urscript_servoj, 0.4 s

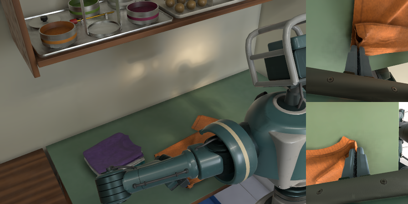R joints 82 58 -124 141 -134 69 6, 264 -206 22, 13 0 -99, -99 3 -13, 3. L joints 79 77 -124 136 -122 33 64, 266 191 24, 12 -47 -87, -6 -88 47, 3. Torso joints 408. Base. Camera -451 717 1075, 70 -39 -59, -51 -86 -4
servoj([1.4287, 1.0060, -2.1681, 2.4528, -2.3473, 1.2095, 0.1017]) # right
rq_move(248) # right
servoj([1.3746, 1.3409, -2.1689, 2.3659, -2.1213, 0.5813, 1.1105]) # left
rq_move(249) # left
set_torso([0.408])
set_base([0.000, 0.000, 0.0000])

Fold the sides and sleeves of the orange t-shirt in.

servoj([1.4342, 1.0034, -2.1653, 2.4392, -2.2817, 1.1979, 0.0714]) # right
rq_move(255) # right
servoj([1.3152, 1.4069, -2.1461, 2.2564, -1.5562, 0.4184, 0.5203]) # left
set_base([0.000, 0.000, -0.0001])
